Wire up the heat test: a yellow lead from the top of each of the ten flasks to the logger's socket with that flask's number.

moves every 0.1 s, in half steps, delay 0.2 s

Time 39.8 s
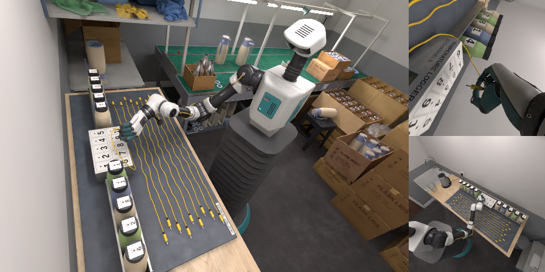C543 R441671411411539478524501403001t518535606i519557607m506545562r490543556l478542551e535682487

R505494498
hold
R501496490500498500500
R500498470500492500500
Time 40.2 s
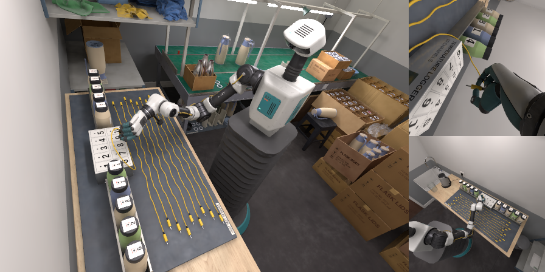C543 R441671411411539478524501403001t518535606i519557607m506545562r490543556l478542551e535682487

R496500441500484500500
R490502416500476500500
R479504403498470499500t501507497
R464510411498472499500t501509496i501492496
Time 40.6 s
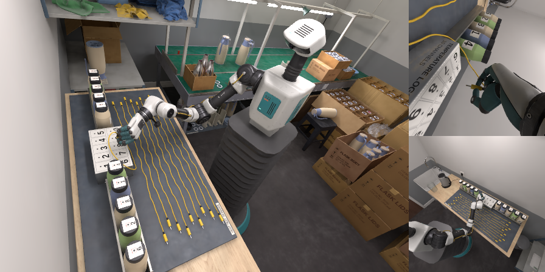C543 R440672402413539471532500405001t518535606i519557607m506545562r490543556l478542551e534681482

R456514433500478500500t501510495i502491495
R459512460500488500500t501511494i502490495
R473506482t501512493i502489494
R489502494t501514492i502488493
